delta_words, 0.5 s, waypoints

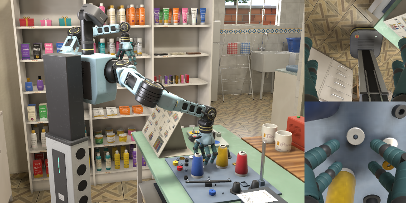R 238 616 1395, 0 100 0, -50 0 87, 40, tips 19 -28 131, 19 28 131, -19 27 131, -19 -28 131. L -169 254 2067, 0 100 0, 77 0 -64, 112, tips 19 66 131, 19 -66 131, -19 -66 131, -19 66 131. Base. Camera 672, 0 24 97, 100 1 0

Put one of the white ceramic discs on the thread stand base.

R down 31 away 1 close 1t500500500i500500500m500500500r500500500 L right 0 B500500500
